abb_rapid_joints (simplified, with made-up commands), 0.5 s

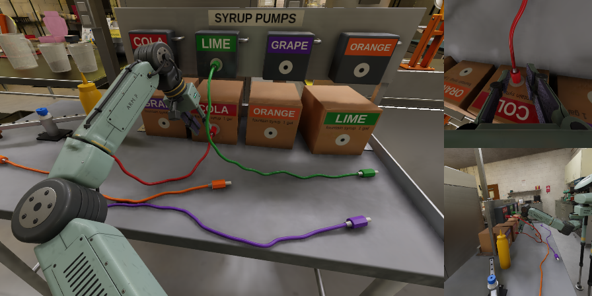R joints -70 96 62 78 -103 -94 -16, 785 231 108, 36 -30 -88, 3 95 -31, 32. Torso joints 598. Camera 241 22 428, 79 20 -57, 25 -97 0
MoveAbsJ [-69.5,95.7,61.7,77.8,-103.5,-94.0,-15.6], v10, fine, tool0;
g_MoveTo 31.8;
Set_torso [598.2];

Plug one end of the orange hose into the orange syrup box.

MoveAbsJ [-77.5,93.8,60.1,89.8,-103.5,-98.7,0.9], v150, fine, tool0;
g_MoveTo 31.9;
